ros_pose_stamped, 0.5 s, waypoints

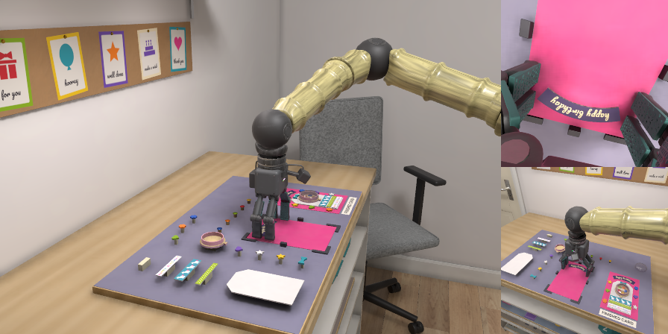R 696 35 26, 0 0 -100, 2 100 0, 100. Camera 395 978 498, 33 -89 -31, -94 -35 -1
pose: {position: {x: 0.6956, y: 0.0354, z: 0.0257}, orientation: {x: -0.008, y: -1.000, z: -0.001, w: 0.001}}
gripper: {position: 0.0998}

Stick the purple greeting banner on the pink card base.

pose: {position: {x: 0.6961, y: 0.0360, z: 0.0371}, orientation: {x: -0.008, y: -1.000, z: -0.001, w: 0.000}}
gripper: {position: 0.0658}
